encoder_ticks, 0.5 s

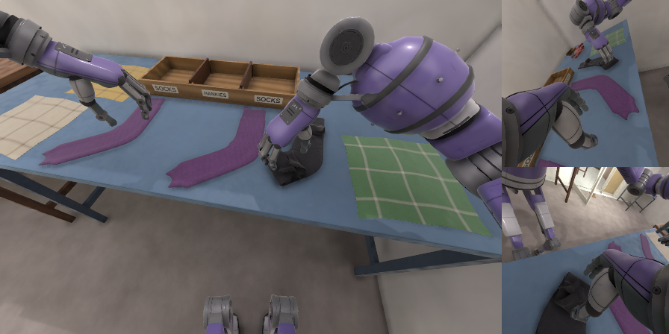R joints 102 39 -59 107 96 -94 -48, 454 -91 62, 8 -19 -98, -38 90 -21, 70, tips 15 5 125, 21 89 126, 4 89 126, -13 90 122. L joints 90 61 -29 100 100 -91 -33, 502 270 143, 0 0 -100, -40 92 0, 50, tips 15 -14 124, 21 -79 125, 4 -79 125, -12 -79 122. Torso joints 282. Base. Head 0 54. Camera 196 0 374, 59 0 -81, 0 -100 0
3214,2486,1376,3264,3143,983,1504,70,15,5,125,21,89,126,4,89,126,-13,90,122,3073,2745,1718,3190,3185,1015,1670,50,15,-14,124,21,-79,125,4,-79,125,-12,-79,122,282,0,0,2048,2048,2662

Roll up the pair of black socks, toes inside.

3138,2518,1396,3237,3161,1039,1424,83,15,-2,125,21,96,126,4,96,126,-13,97,122,3073,2745,1718,3190,3184,1015,1670,50,15,-14,124,21,-80,125,4,-79,125,-12,-79,122,282,0,0,2048,2047,2662
